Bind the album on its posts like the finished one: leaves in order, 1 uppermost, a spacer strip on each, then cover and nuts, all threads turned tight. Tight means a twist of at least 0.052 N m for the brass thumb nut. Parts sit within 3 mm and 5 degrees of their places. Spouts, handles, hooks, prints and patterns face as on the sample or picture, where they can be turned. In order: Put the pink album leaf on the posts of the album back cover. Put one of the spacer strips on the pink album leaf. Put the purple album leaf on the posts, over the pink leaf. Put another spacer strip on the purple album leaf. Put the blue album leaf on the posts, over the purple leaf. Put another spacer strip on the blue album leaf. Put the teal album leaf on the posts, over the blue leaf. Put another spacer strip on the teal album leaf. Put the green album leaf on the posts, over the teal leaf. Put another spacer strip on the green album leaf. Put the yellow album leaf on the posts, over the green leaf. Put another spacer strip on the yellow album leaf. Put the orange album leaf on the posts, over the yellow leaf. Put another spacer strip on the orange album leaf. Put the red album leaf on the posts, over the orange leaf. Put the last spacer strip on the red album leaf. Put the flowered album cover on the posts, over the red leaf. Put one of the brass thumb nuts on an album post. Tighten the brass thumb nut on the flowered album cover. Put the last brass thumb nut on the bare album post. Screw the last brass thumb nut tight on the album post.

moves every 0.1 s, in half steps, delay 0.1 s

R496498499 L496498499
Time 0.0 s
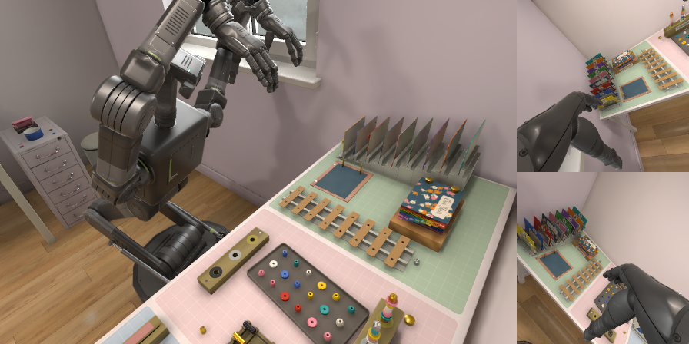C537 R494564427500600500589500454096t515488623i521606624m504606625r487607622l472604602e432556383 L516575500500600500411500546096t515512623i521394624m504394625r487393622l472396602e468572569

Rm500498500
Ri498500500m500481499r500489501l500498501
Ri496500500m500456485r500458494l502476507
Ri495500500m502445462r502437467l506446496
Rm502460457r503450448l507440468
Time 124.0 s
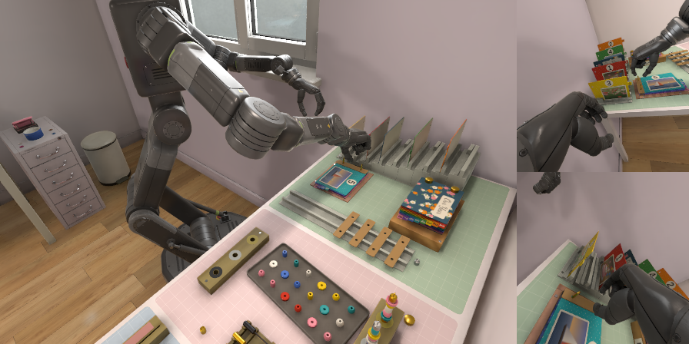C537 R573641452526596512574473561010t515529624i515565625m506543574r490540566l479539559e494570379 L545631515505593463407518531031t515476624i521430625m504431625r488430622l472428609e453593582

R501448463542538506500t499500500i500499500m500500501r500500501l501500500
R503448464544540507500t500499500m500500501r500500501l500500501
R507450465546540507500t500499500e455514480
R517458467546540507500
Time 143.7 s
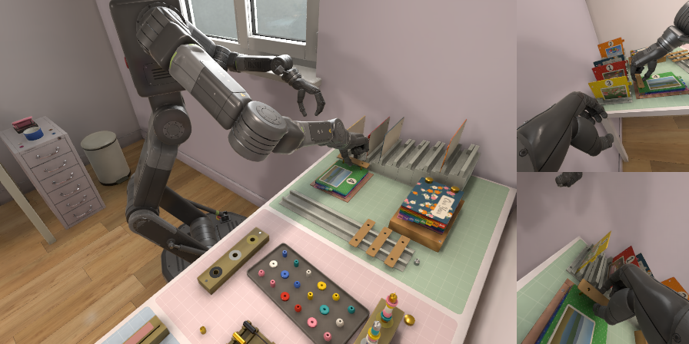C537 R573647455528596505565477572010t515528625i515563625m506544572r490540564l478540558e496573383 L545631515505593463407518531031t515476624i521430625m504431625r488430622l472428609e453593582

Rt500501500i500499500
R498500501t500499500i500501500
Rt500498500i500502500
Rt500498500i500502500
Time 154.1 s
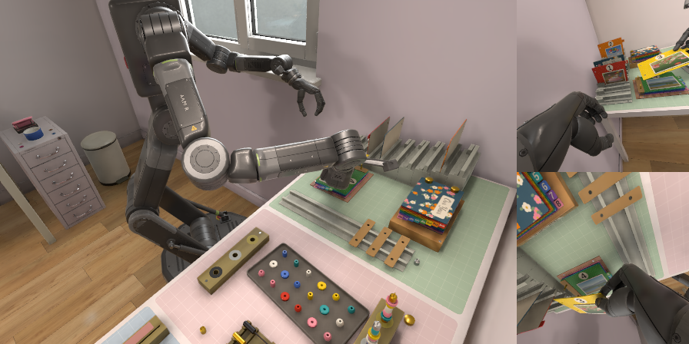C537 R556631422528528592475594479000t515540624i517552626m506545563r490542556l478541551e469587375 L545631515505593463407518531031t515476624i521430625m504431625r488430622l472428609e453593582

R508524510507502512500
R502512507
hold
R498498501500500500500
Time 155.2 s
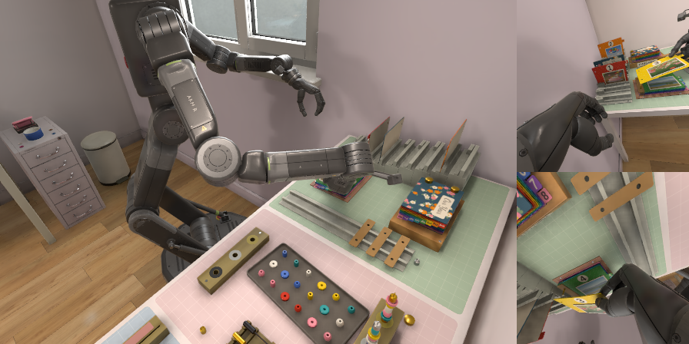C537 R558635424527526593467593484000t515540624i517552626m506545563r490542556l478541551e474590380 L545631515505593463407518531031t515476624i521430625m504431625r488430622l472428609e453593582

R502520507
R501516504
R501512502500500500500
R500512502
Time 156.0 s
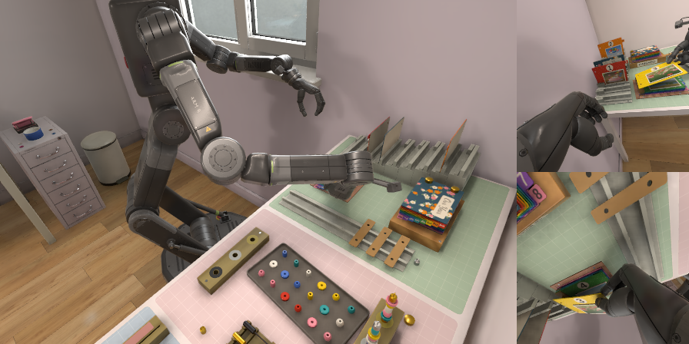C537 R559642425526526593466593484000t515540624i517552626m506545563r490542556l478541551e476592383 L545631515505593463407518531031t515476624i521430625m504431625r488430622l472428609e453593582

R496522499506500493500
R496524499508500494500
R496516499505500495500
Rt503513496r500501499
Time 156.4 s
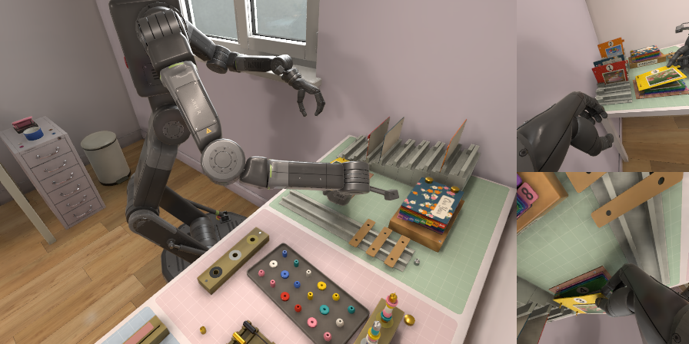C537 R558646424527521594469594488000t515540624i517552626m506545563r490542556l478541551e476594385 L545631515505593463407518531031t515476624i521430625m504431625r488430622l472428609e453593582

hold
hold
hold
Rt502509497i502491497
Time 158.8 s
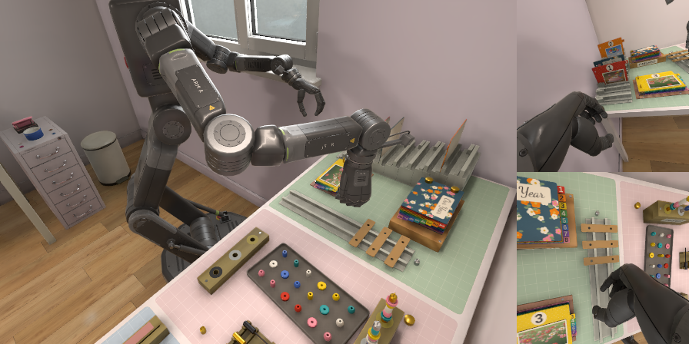C537 R555635399486580558507560420017t515524624i515570625m506543574r490541566l478539559e482575373 L545631515505593463407518531031t515476624i521430625m504431625r488430622l472428609e453593582

R513490472458456485500
R513490472458456485500
R513490472460456486500
R513492474460456486500
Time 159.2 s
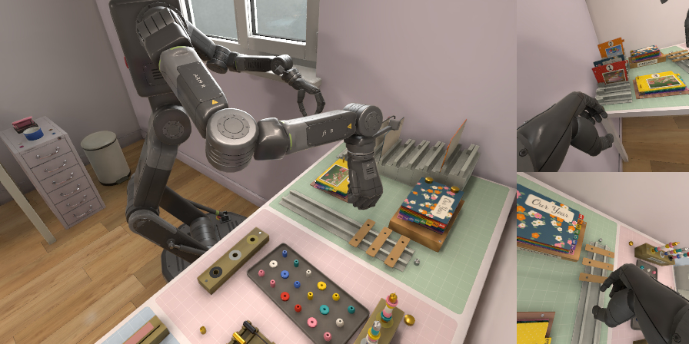C537 R558634392482594528538533414017t515524624i515570625m506543574r490541566l479539559e483571372 L545631515505593463407518531031t515476624i521430625m504431625r488430622l472428609e453593582

R511492474460456486500
R508494475462458488500
R508502477466464489500
R507526481473472491500
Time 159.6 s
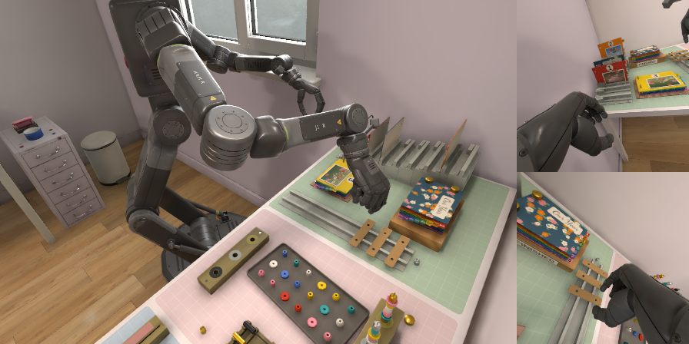C537 R561634386486599497565506424017t515524624i515570625m506543574r490541566l479539559e482569369 L545631515505593463407518531031t515476624i521430625m504431625r488430622l472428609e453593582

R503550488481478493500
R500558494489488495500
R499550498
R498528501
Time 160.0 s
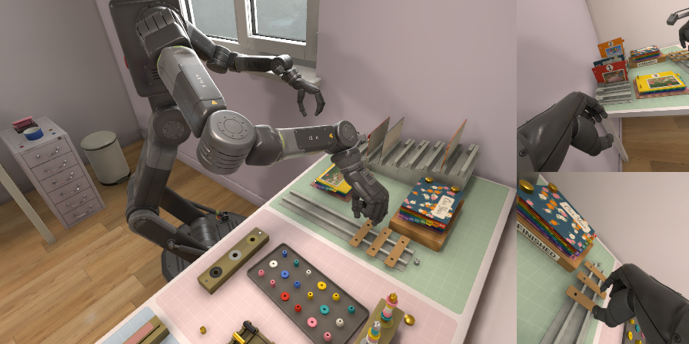C537 R562643382492598484574495433017t515524624i515570625m506543574r490541566l479539559e481571370 L545631515505593463407518531031t515476624i521430625m504431625r488430622l472428609e453593582

R498508501500500500500
hold
hold
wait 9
R497516503
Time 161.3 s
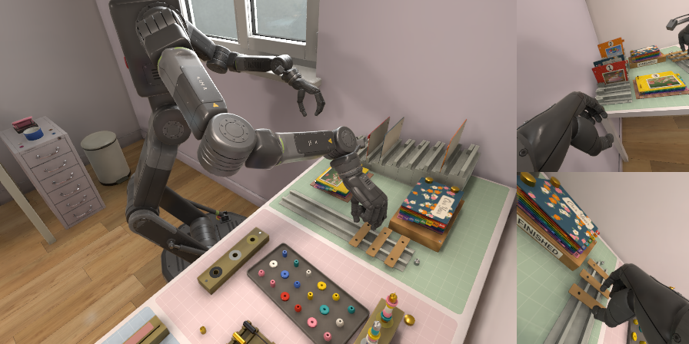C537 R562646382492598484574495433017t515524624i515570625m506543574r490541566l479539559e481573371 L545631515505593463407518531031t515476624i521430625m504431625r488430622l472428609e453593582

R497534503
R495544503500498500500
R498536500
R498520500
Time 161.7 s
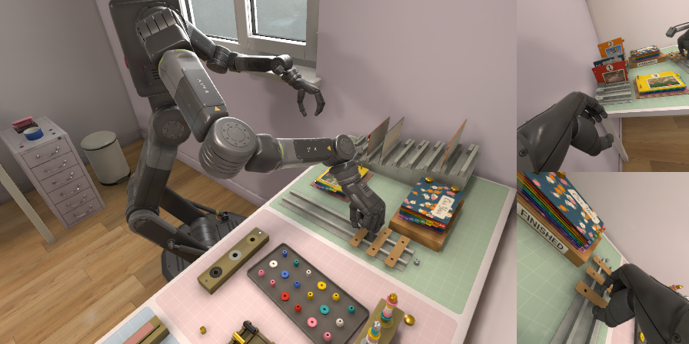C537 R562652383492598484574495433017t515524624i515570625m506543574r490541566l479539559e481577373 L545631515505593463407518531031t515476624i521430625m504431625r488430622l472428609e453593582

R498506501
hold
Rt500502500i499498500
Rt500504500i500495500
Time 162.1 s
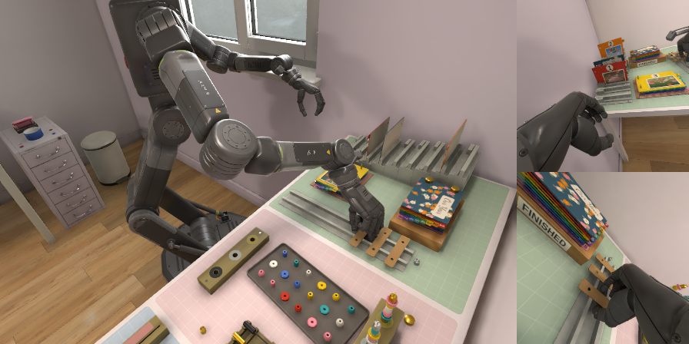C537 R562654383492598484574495433017t515524624i515570625m506543574r490541566l479539559e481578374 L545631515505593463407518531031t515476624i521430625m504431625r488430622l472428609e453593582

Rt500504500i500495500
Rt500501500i500498500
Rt500501500i500498500m500500499r500500499
Rt500501500i500498500m499500500r500499500
hold
Rt500502500i500498500m500500499r500500499l500500499
hold
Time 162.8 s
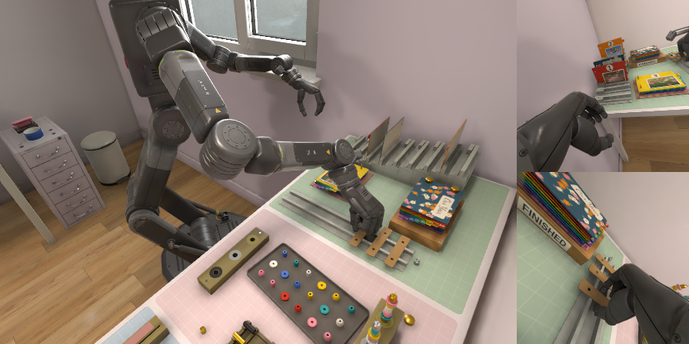C537 R562654383492598484574495433010t515529624i515564626m506543573r490540565l479539559e481578374 L545631515505593463407518531031t515476624i521430625m504431625r488430622l472428609e453593582

Ri500497499
Rt500502499m500500499r500500499l500500499
hold
hold
hold
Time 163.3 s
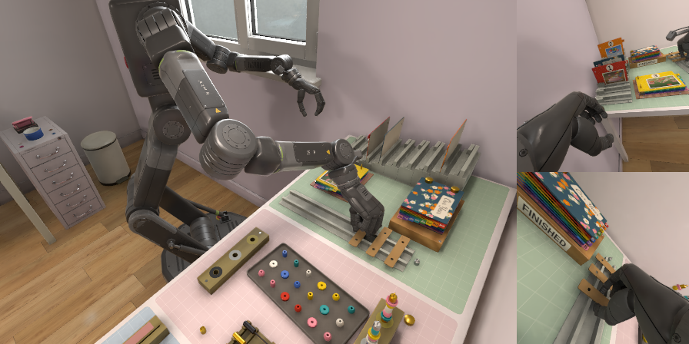C537 R562654383492598484574495433009t515529624i515563625m506543572r490540564l479539558e481578374 L545631515505593463407518531031t515476624i521430625m504431625r488430622l472428609e453593582

R498474501e503482488
R497450503
R498432508500494498500
R496434517500484498500
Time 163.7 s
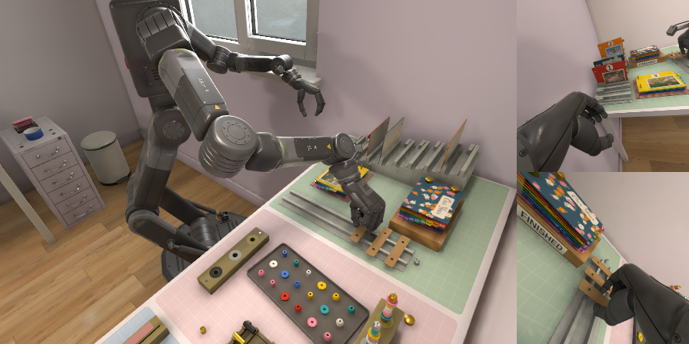C537 R562649383492598484575495434009t515529624i515563625m506543572r490540564l478539558e481575372 L545631515505593463407518531031t515476624i521430625m504431625r488430622l472428609e453594582

R491450529500474498500
R488468540501464496500
R487478552501452494500
R488480563500444494500
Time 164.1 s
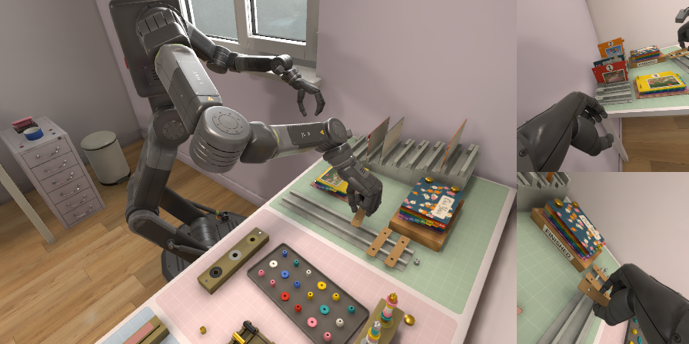C537 R561640389498599483586493450009t515529624i515563625m506543572r490540564l478539558e479568367 L545631515505593463407518531031t515476624i521430625m504431625r488430622l472428609e453593582

R491484574500440494500
R495488585500436494500
R503492596502436492500
R509496603502436492500
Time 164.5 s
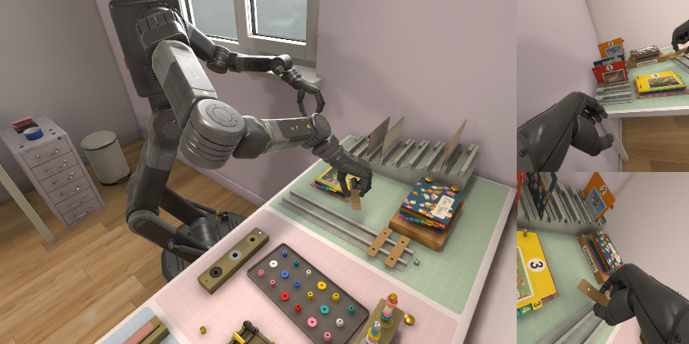C537 R560637404510598484599489490009t515529624i515563625m506543572r490540564l478539558e477563364 L545631515505593463407518531031t515476624i521430625m504431625r488430622l472428609e453593582

R512500608502438492500
R515500611502438492500
R514502609501438494500e529520524
R515502605501440494500e536516528
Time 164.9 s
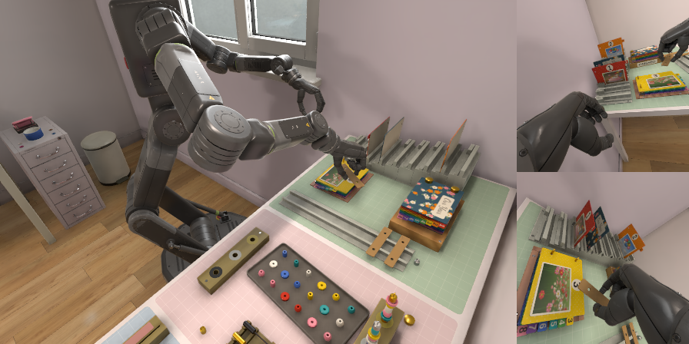C537 R563638426520598491593484533009t515529624i515563625m506543572r490540564l478539558e479567367 L545631515505593463407518531031t515476624i521430625m504431625r488430622l472428609e453593582

R515502595501446494500e538512528
R516504583501456494500e538512530
R522506569501466494500
R527512563501472496500
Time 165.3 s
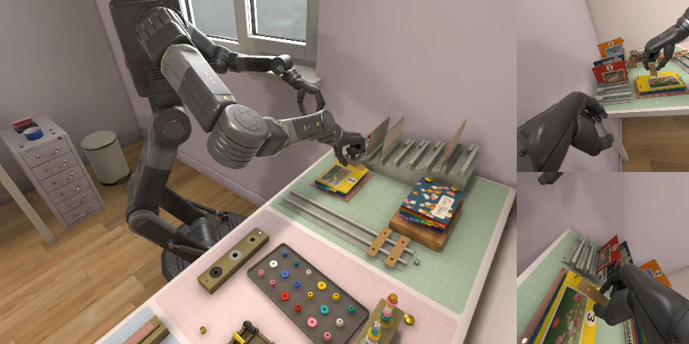C537 R566639445525597500575481563009t515529624i515563625m506543572r490540564l478539558e487570373 L545631515505593463407518531031t515476624i521430625m504431625r488430622l472428609e453593582

R531514549500480498500
R527512538500486498500
R517506523
hold
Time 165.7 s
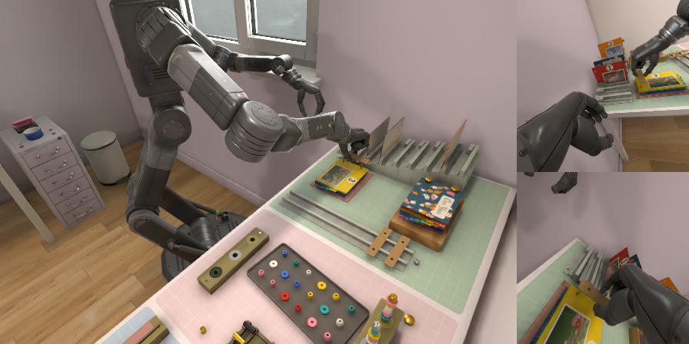C537 R572642455526596504566479572009t515529624i515563625m506543572r490540564l478539558e494572380 L545631515505593463407518531031t515476624i521430625m504431625r488430622l472428609e453593582

hold
hold
hold
hold
hold
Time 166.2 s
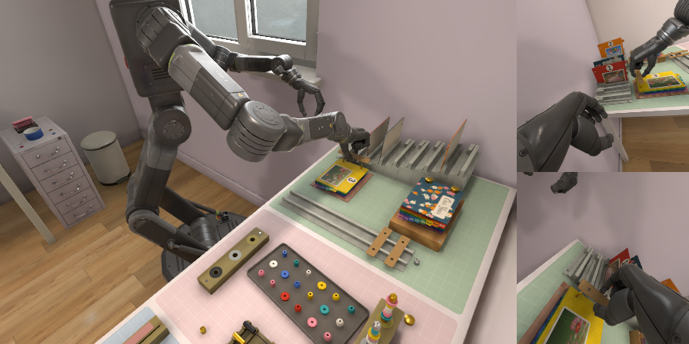C537 R573642455526596504566479572009t515529624i515563625m506543572r490540564l478539558e495573381 L545631515505593463407518531031t515476624i521430625m504431625r488430622l472428609e453593582

hold
R498510501498500500500
R497522503
R497524503499500498500
R498516501
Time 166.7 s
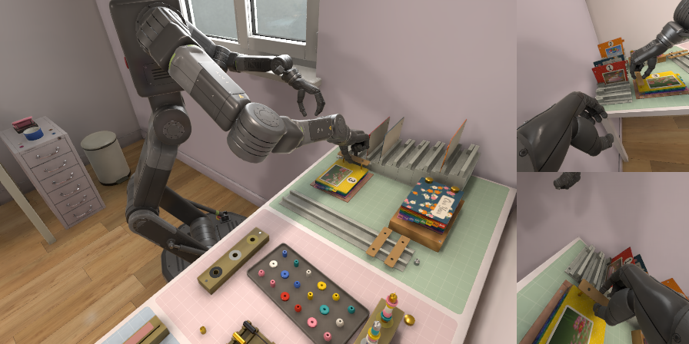C537 R573645455527596503566480573009t515529624i515563625m506543572r490540564l478539558e495574382 L545631515505593463407518531031t515476624i521430625m504431625r488430622l472428609e453593582

R498512501
R498510501t500502500i500499500
R498506501t500501500
Rt500499500i500501500
